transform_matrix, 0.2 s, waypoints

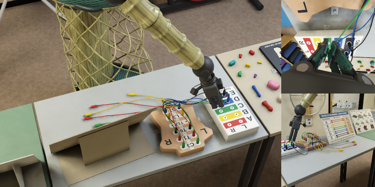R 804 -347 106, 30 17 -94, -49 87 0, 11. Camera 1133 -1498 1464, -35 57 -74, 86 50 -2
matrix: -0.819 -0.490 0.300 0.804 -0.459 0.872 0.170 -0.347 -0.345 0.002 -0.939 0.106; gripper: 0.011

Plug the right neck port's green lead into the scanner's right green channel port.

matrix: -0.818 -0.489 0.303 0.804 -0.459 0.872 0.169 -0.348 -0.346 -0.001 -0.938 0.100; gripper: 0.000
